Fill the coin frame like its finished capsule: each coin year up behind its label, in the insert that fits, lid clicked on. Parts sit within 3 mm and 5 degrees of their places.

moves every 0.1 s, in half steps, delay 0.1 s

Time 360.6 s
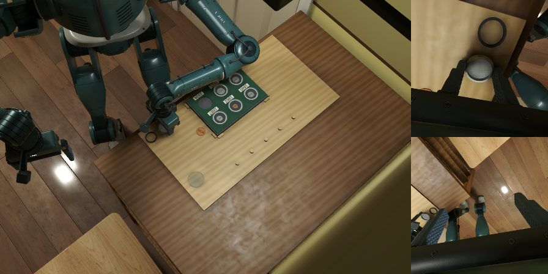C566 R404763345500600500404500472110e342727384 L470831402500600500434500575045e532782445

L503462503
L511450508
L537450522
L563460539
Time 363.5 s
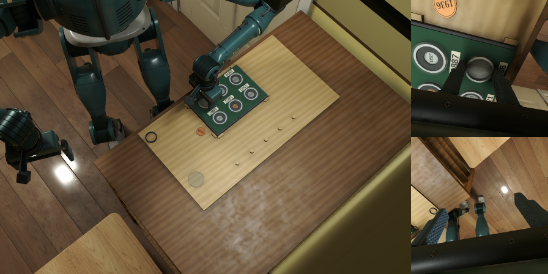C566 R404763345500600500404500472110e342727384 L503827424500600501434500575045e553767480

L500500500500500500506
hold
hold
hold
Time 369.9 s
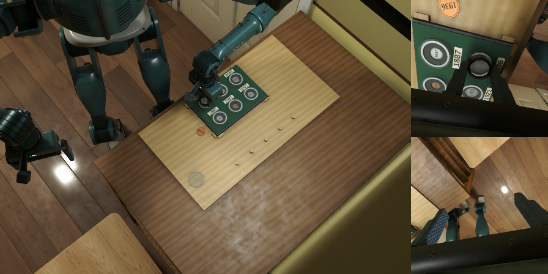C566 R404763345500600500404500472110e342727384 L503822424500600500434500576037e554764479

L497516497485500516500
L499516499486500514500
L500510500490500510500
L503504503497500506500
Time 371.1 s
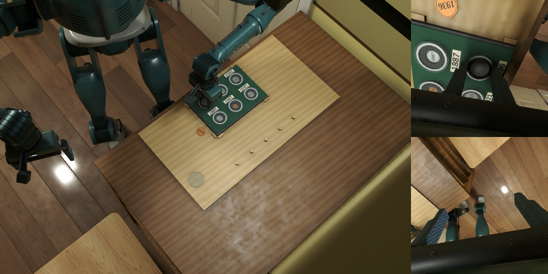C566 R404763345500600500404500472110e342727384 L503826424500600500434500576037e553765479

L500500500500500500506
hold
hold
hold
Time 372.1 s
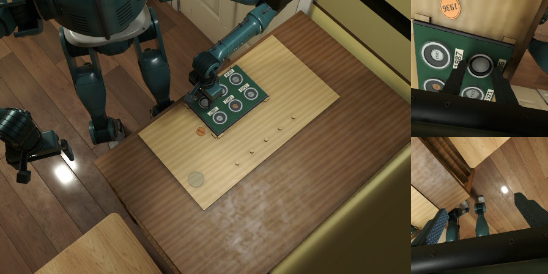C566 R404763345500600500404500472110e342727384 L503822422500600500434500576043e554764478

L485492407
L487508411
L488518429500500500500
L493524456
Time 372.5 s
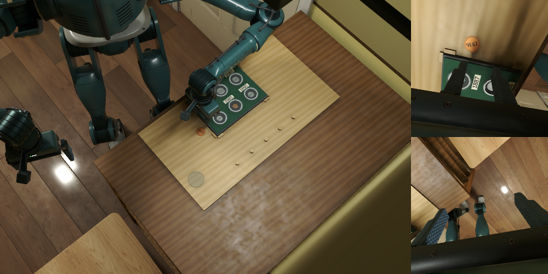C566 R404763345500600500404500472110e342727384 L500820405500600500434500576040e549768462

L497522480
L500514497
hold
hold
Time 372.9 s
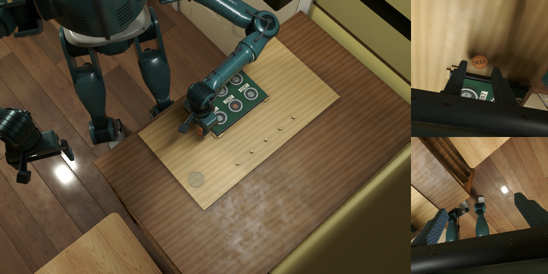C566 R404763345500600500404500472110e342727384 L499824399500600500435500576040e546771458

L500500500
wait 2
L500518500
L500532500
L499536501
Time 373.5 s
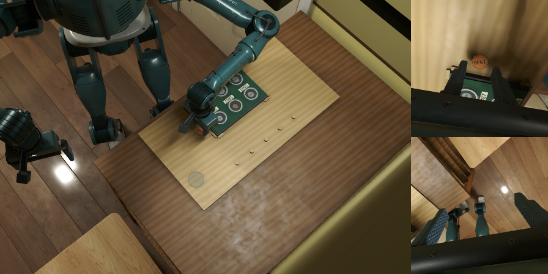C566 R404763345500600500404500472110e342727384 L499826399500600500435500576040e546771458

L500528500
L500518500
L500508500
hold
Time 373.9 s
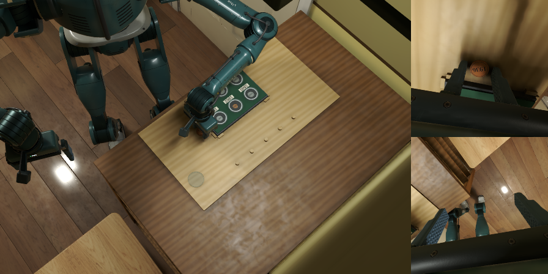C566 R404763345500600500404500472110e342727384 L499832399500600500435500576040e545773458

hold
L500502500500500500487
hold
hold
hold
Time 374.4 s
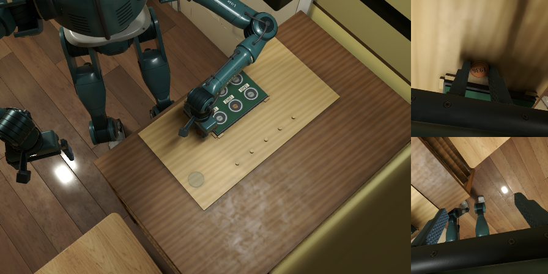C566 R404763345500600500404500472110e342727384 L499832399500600500435500576030e545773459

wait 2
L501490499
L501476501500502500500
L501454510500514500500
L503442520500528500500
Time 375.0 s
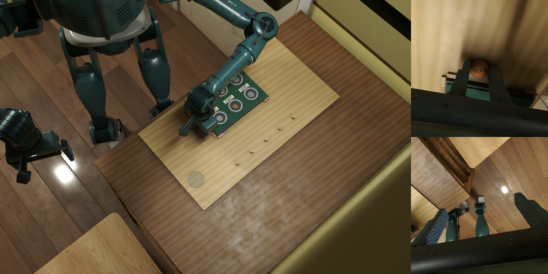C566 R404763345500600500404500472110e342727384 L499830399500600500435500576030e546773458

L504452530500546500500
L506472537500560500500
L506486540500566500500
L506494542501566499500
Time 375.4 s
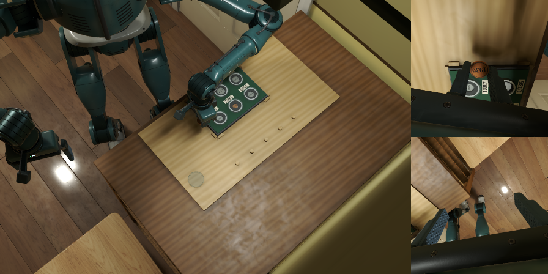C566 R404763345500600500404500472110e342727384 L500820405500600500461500592030e549768462

L505500544501566499500
L506502542500568500500
L506502540500568500500
L506502537503566500500
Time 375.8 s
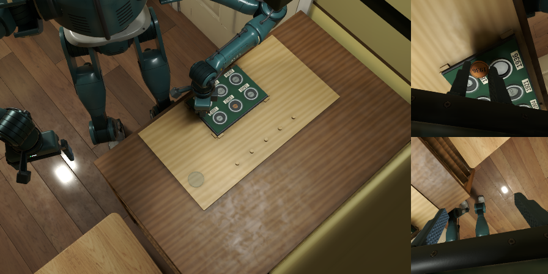C566 R404763345500600500404500472110e342727384 L501820414500600499509501600030e552765470

L504504532503568500500e509480523
L504506527500568500500
L504506521500568500500
L502510518500568500500
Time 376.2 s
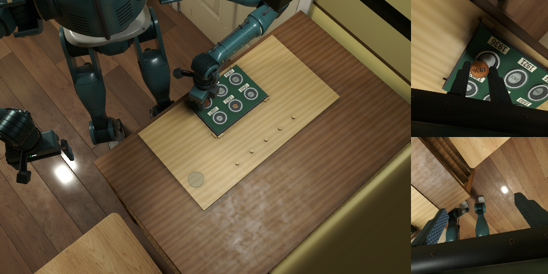C566 R404763345500600500404500472110e342727384 L502820421500600500555500583030e554761475

L502510513500566500500
L503510508501564499500
L503508503501554499500
L500504500500540500500
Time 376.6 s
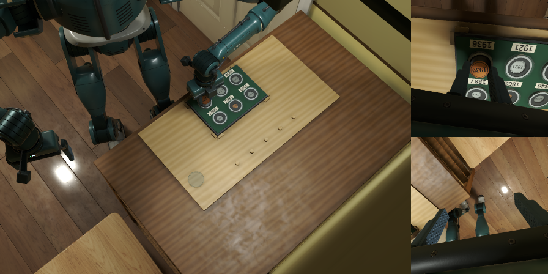C566 R404763345500600500404500472110e342727384 L503822424500600500588500548030e554760478

L500502500500520500500
L500500500500506500500
hold
hold
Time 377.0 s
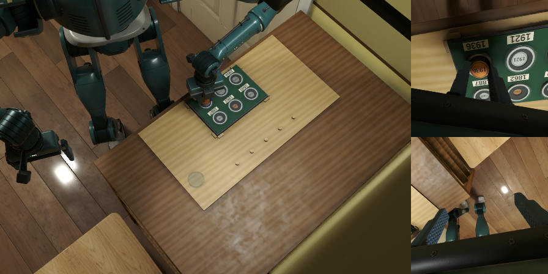C566 R404763345500600500404500472110e342727384 L503823424500600500595500531030e554760478

hold
L500508500
L500516500
L500516500
L500510500
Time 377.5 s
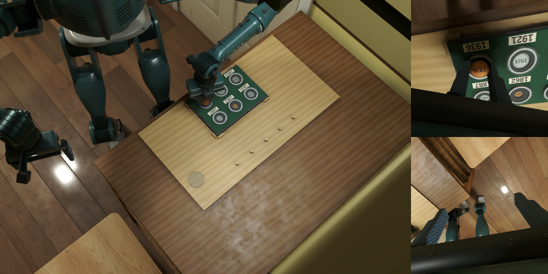C566 R404763345500600500404500472110e342727384 L503825424500600500595500531030e554761478

hold
hold
hold
hold
L500500500500500500506
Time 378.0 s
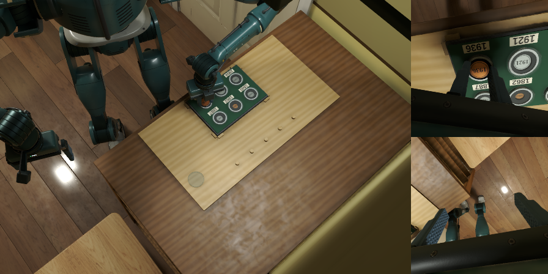C566 R404763345500600500404500472110e342727384 L503826424500600500595500531030e554761478

hold
hold
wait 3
L500492500
L500482497
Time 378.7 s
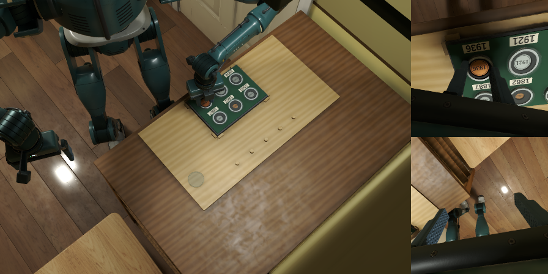C566 R404763345500600500404500472110e342727384 L503826424500600500595500531036e554761478

L498472482
L495470459500500500526
L492478431
L489490411500498500500
